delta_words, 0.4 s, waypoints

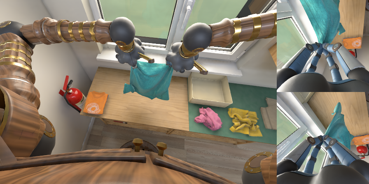R 198 510 436, 7 91 41, -100 8 0, 0, tips 0 -8 181, 9 0 183, 1 11 180, -11 -1 181. L -31 512 470, 7 91 42, 28 38 -88, 1, tips 0 11 180, 11 -2 180, 0 -9 179, -12 -2 180. Base. Camera 1894, 0 88 47, 100 0 0

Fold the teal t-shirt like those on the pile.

R left 1 down 5 near 19 tipnear 3 tipleft 1t500530478i454499465m499460468r542502468 L left 1 down 3 near 18 tipnear 3 close 1t500472481i461502470m500537470r539502470 B500500500
